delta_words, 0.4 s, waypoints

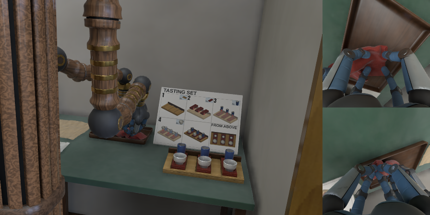R -111 553 1418, -16 93 34, -31 -37 88, 0, tips 0 -9 179, 13 3 179, -4 10 178, -13 -1 180. L -170 579 1538, 0 100 0, -87 0 49, 55, tips 0 37 179, 37 0 179, 0 -38 179, -37 0 179. Base. Camera 617, 2 28 96, 100 -6 0

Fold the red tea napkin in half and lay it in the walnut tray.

R right 0 tipaway 0t500528480i462496469m504463471r543501467 L right 1 down 9 tipaway 0 open 1t500500500i500500500m500499500 B500500500
